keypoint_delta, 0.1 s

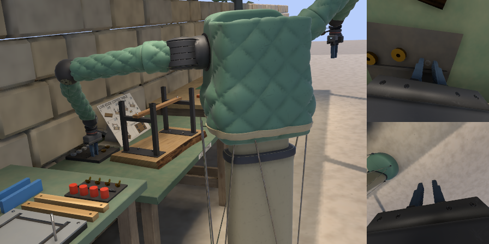R 864 269 2207, 0 100 0, 68 0 73, 22. L -567 741 2069, 0 100 0, -49 0 -87, 22. Base. Camera 1491, -2 27 96, 100 6 0

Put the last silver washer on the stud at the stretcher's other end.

R500500500 L500501500505499508496499493 B500500500
